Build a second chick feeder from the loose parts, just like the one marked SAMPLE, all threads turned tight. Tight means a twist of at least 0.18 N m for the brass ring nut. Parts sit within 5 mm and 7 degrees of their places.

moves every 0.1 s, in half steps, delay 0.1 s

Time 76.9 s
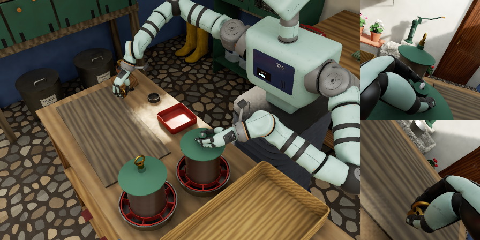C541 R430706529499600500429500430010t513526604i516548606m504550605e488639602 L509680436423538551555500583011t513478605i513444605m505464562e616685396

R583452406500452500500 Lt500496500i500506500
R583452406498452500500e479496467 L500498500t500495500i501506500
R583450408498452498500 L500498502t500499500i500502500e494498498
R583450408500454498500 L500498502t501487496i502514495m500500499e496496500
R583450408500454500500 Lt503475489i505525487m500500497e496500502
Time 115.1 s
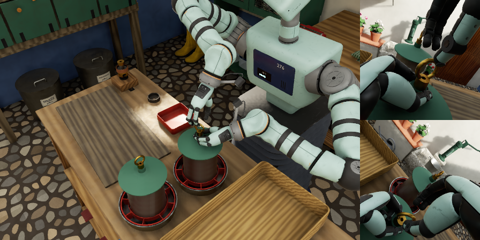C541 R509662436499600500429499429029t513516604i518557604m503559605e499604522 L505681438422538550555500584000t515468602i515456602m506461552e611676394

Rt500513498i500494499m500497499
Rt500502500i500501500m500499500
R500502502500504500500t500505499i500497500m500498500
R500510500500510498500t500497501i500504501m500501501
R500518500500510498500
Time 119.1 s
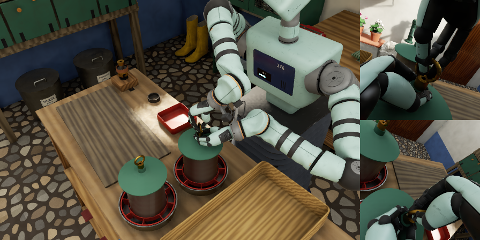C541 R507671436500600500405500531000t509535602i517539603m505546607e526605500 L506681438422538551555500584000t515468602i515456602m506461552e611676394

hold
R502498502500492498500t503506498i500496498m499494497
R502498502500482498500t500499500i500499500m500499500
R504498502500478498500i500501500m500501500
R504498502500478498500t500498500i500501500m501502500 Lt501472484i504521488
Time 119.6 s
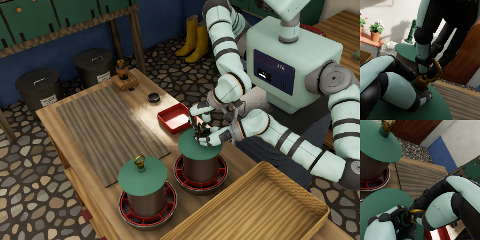C541 R508671435500600500403500526000t509535602i518540604m504546607e525604501 L506681438423538551555500584000t515468602i515456602m506461552e611676394

R502498502500480498500t500498500i500502499m501503500
R500498502500482500500t500497500i500502499m501504500e478502509 L500502502
R502498502498484500500t501490501i500512500m500511499
R500498502498488500500t502486502i500519501m499512499
R500498502500492500500t503489502m498509499
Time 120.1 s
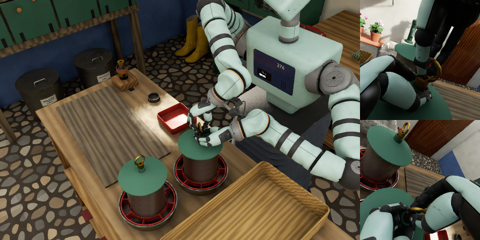C541 R508671435500600500400500506009t509529603i518548604m506553606e520603504 L506681438422538551555500584000t515468602i515456602m506461552e611676394

Ri500508501 L498500502
hold
Rt501499500
Rt501499500
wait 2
R498498504
hold
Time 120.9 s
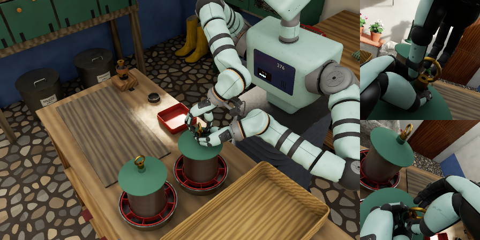C541 R508671435500600500400500504028t512519604i518560605m504560606e519603505 L505681438422538551555500584000t515468602i515456602m506461552e611676394

R498498502
hold
hold
R500484504
R500468504500496500500m500499499
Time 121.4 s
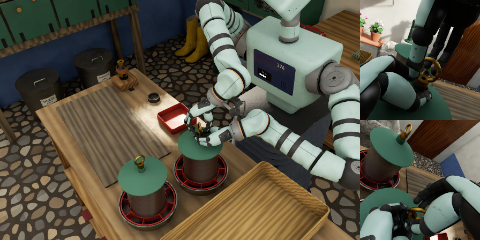C541 R508671435500600500400500504028t513519604i518560605m504560606e519603505 L505681438422538550555500584000t515468602i515456602m506461552e611676394

R500466502500476500500t500504499i500497499m500498499
R500472504500452498500t500501500i500499500m500499500
R498480506500436498500t500503500i500498500m500499500
R500488506500428500500t501506499i499497500m500498500
R500496504500422500500t500499500i500500501m500501500
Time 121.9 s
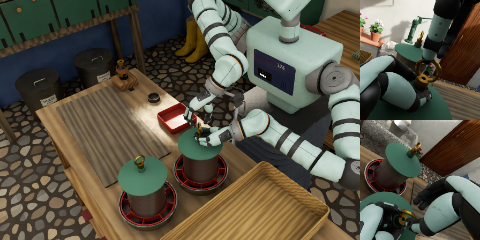C541 R508664436500600500404501472025t513521604i518558605m504558605e511600513 L505681438422538551555500584000t515468602i515456602m506461552e611676394

R500498504498416498500i500501500m500501500
R500496506498414498500
R500496506500414498500t500498501 L500502504
R500498506500414498500
R500500504500416498500 L500500502
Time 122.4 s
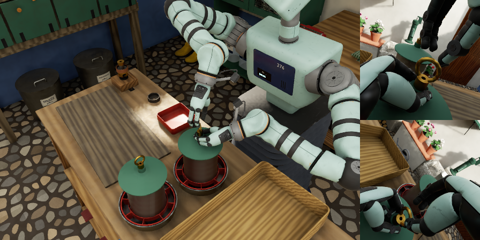C541 R508663436500600500446500416025t513521604i518558605m504559605e491612526 L505681438422538550555500584000t515468602i515456602m506461552e611676394

R500498504500414498500
R500498504500414498500
R500498504500414498500
R502498504500414498500
R502498504500414498500
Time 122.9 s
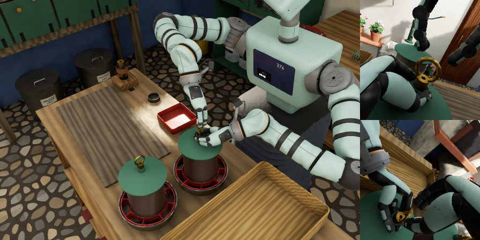C541 R508663437499600500532501405026t513520605i518558605m504559605e481630528 L505681438422538550555500584000t515468602i515456602m506461552e611676394

R502498504500416498500
R502498504500426498500
R502498504500436500500
R502498504500454500500e523518459
R502498502500472500500e519520465
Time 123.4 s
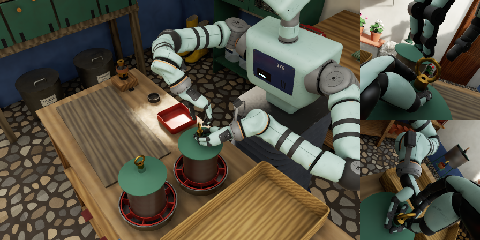C541 R508663438501600500588499452026t513520605i518558605m504559605e484639516 L505681438422538550555500584000t515468602i515456602m506461552e611676394

R502500502502486502500
hold
R502496504500500500500
hold
R500500502
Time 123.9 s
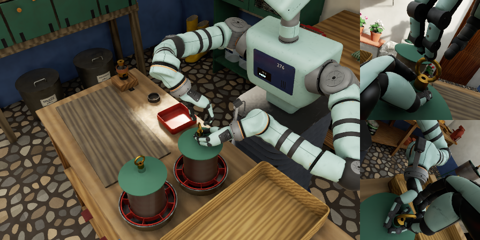C541 R509663438501600500593499464026t513520605i518558605m504559605e487642512 L505681438422538550555500584000t515468602i515456602m506461552e611676394

R500506502
R502514502
R502522504500502502500
R500528504t500503500i500498500m500497500
R500526502t500504499i500499500m500499500
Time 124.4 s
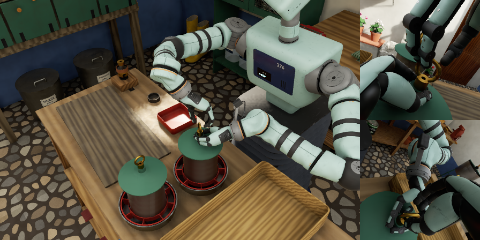C541 R509666438500600500593500464026t513520605i518558605m504559605e486644513 L505681438422538551555500584000t515468602i515456602m506461552e611676394

R500518502t501510498i500495499m500497499
R500508502t500501500i500501500m499500500
Rt500506498i500496499m500498499
R502498502t501510497i499494499m500496499
Rt501510497
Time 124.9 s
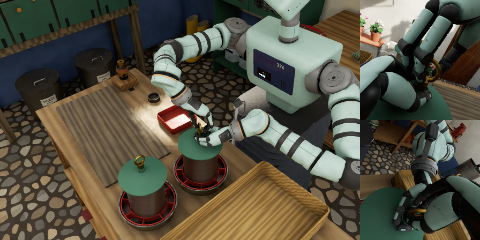C541 R508671438500600500593500463018t513526604i518556605m503557605e485647513 L505681438422538550555500584000t515468602i515456602m506461552e611676394

Rt502512496i500493498m500496499
Rt502512496i500494498m500496499
Ri500494498m500496499
R502498504500502500500
R502498504500514500500t503508497m500496499
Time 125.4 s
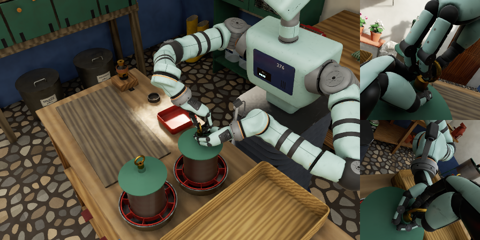C541 R508671438500600500593500463000t511536601i517546602m504552604e485647513 L505681438422538550555500584000t515468602i515456602m506461552e611676394

R504496502500528500500i500498499m500495499
R504496502500544500500i500497500
R504498502500556500500t504509497
R504498502498560500500m500494498
R502496500498560500500t505510497i500497499
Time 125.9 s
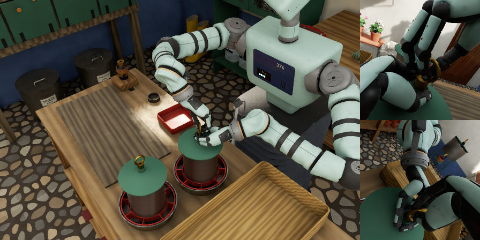C541 R509671438500600501581501441000t510536601i517544602m504552604e481647520 L505681438423538551555500584000t515468602i515456602m506461552e611676394

R502498500500560500500t506511496m500493498
R502498500500558500500
R502496500500552500500
R502498500500548500500
R502498498500544500500
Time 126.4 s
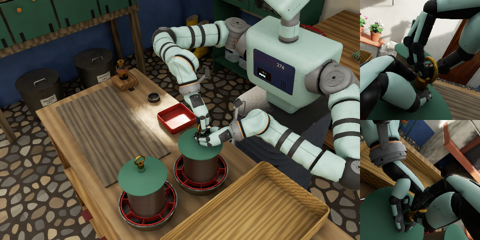C541 R509671438500600500533500406000t508536601i517542602m504553605e478640527 L506681438423538551555500584000t515468602i515456602m506461552e611676394

R500498500500538500500t509512496i500498499m499491497
R500498500500532502500t508512496m499492497
R500498500500526502500
R500498500502516502500
hold
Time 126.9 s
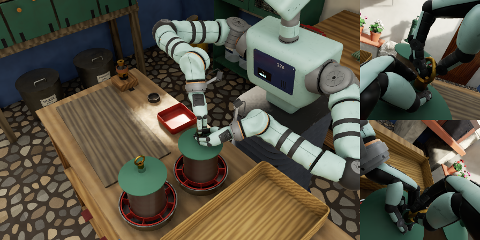C541 R510671437500600499503499400000t506535602i517541601m505553605e479634528 L506681438423538551555500584000t515468602i515456602m506461552e611676394

hold
R498498500500514500500
R498498500500528500500
R498498500502530502500
R498498500502526502500
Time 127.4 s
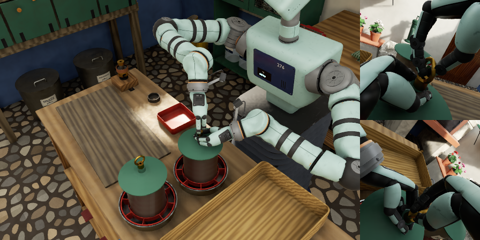C541 R510671437501600499493499400000t506535602i517540601m505553605e480632528 L505681438423538551555500584000t515468602i515456602m506461552e611676394

hold
hold
R498498502502504502500
hold
hold
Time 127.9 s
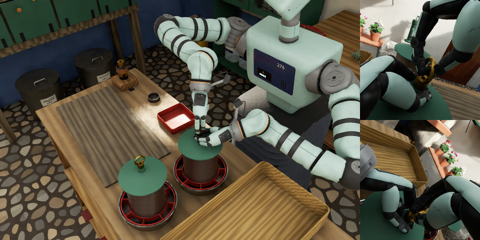C541 R510671437500600499479500402000t504535602i517540601m505554605e481629527 L505681438423538551555500584000t515468602i515456602m506461552e611676394

R498498502500492502500t510512496 Lt501477489i503516492
R498498502500482500500t509506499i500505502m499495498 Lt500492497i501506498m500500501e498516504
R498498504502480500500t508493502i500513504m499501500 L500498502t500501500i500500501
R498498502502480502500t506485503i500518504m499506500 L502496502t500501500i500499500e500518506
R498498502502480502500t507484503i500515503m499507500 L504494500t500501500e504520506
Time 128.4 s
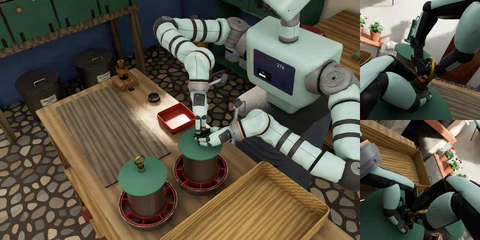C541 R510671437501600499490499401002t506534602i517545603m505554605e480632528 L506681438423538551555500584000t515469602i515454604m506460553e611678394

R500498504500482500500t506485502i500509501 L506492500t500501500i500499499e506514504
R502498504500484500500 L510492498t499506500i499494500m500500501e506512504
R504494504500486500500t501498500 L512490498t499515501i499484501m500503504e508510502
R504484502m500499500 L512490496t498520501i499479501m500503506e508502500
R502470502t499502500m500499500 L512490496t499513501i499480500m500502506e512494498
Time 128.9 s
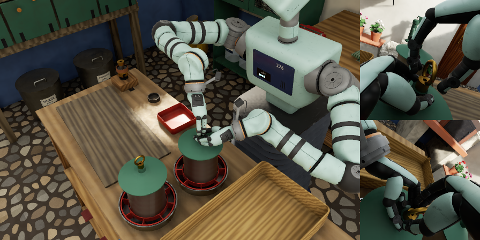C541 R509671437500600500507500400031t514516605i517560605m504560605e479635528 L507680438423538551555500584009t514476603i514447604m506461554e613682395

R500454506500502500500 L518488491t499506501i499492501m500500505e520488493
R500446514500508500500 L528484485t500500501i500500501e532480491
R497454530500522500500 L539478479i500504501m500500502e550468487
R491466546500536500500 L551472473498502498500
R490476558500544500500 L567468464494506494500
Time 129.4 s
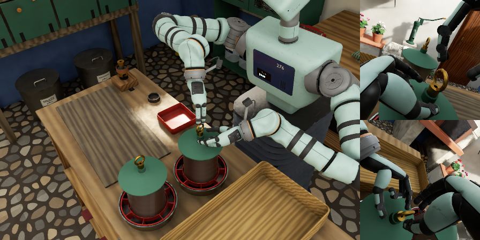C541 R509660440500600500499500400029t513518605i517560605m504560605e480627531 L513676433422538551555500584028t513488605i513432606m506463561e621676393

R488482562502548500500 L579462460492508488500
R488484562502548500500 L585458458490510486500
R488482562502548500500 L587458455490512486500
R488482564502548500500 L585460458490512486500
R486484564502548502500 L577460462492510486500
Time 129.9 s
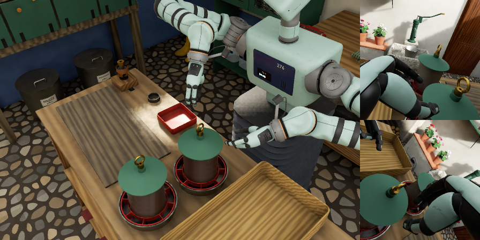C541 R506656454500600500460500408029t513518605i517560605m504560605e482615545 L532668423430548552560501580027t513488605i513433606m506463562e650647396

R486484564502548502500 L555468470494508490500
R488484562502548500500 L535478481496506496500
R488486556502546500500 L518488491498502498500
R489486550502540500500
R493488538502530500500
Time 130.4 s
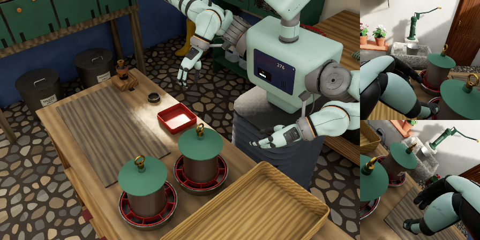C541 R502651473500600500421500439029t513518605i517560605m504560605e488605555 L549661415438557554565500576027t513488605i513433606m506463562e664626410

R495492526502520502500 L500496502
hold
R500496506
hold
hold
